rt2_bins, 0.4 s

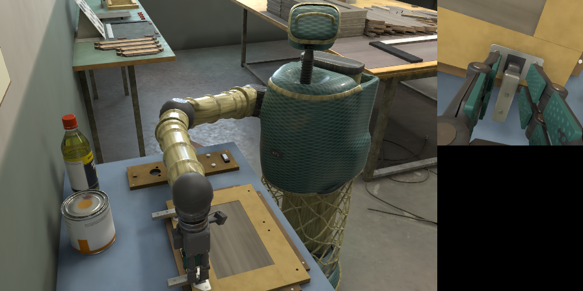R 843 245 63, 0 -1 -100, 46 89 -1, 32. Base. Camera 1223 708 778, -60 -60 -53, -71 71 0

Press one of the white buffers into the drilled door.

0 79 83 138 128 128 128 181 128 128 128
